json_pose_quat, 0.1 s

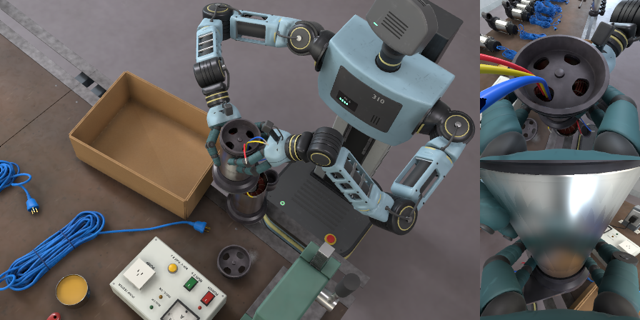R 484 -163 308, 43 77 -47, 87 -49 -1, 85, tips 19 -50 131, 19 51 131, -19 46 131, -19 -45 131. L 488 -134 380, 24 -76 -60, -95 -31 0, 87, tips 18 51 131, 19 -53 131, -19 -48 131, -19 46 132. Camera 1054 205 1506, -41 -25 -87, -63 77 7
{"right": {"position": [0.484, -0.163, 0.308], "rotation": [0.262, -0.740, -0.434, -0.442], "gripper": 0.085, "thumb": [0.019, -0.050, 0.131], "index": [0.019, 0.051, 0.131], "middle": [-0.019, 0.046, 0.131], "ring": [-0.019, -0.045, 0.131]}, "left": {"position": [0.488, -0.134, 0.380], "rotation": [0.266, 0.723, -0.526, 0.362], "gripper": 0.087, "thumb": [0.018, 0.051, 0.131], "index": [0.019, -0.053, 0.131], "middle": [-0.019, -0.048, 0.131], "ring": [-0.019, 0.046, 0.132]}}

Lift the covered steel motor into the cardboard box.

{"right": {"position": [0.492, -0.233, 0.301], "rotation": [0.268, -0.732, -0.443, -0.442], "gripper": 0.070, "thumb": [0.019, -0.021, 0.129], "index": [0.019, 0.007, 0.125], "middle": [-0.019, 0.006, 0.125], "ring": [-0.019, -0.007, 0.125]}, "left": {"position": [0.495, -0.202, 0.375], "rotation": [0.265, 0.727, -0.514, 0.371], "gripper": 0.072, "thumb": [0.019, 0.022, 0.130], "index": [0.019, -0.009, 0.126], "middle": [-0.019, -0.006, 0.124], "ring": [-0.019, 0.006, 0.124]}}
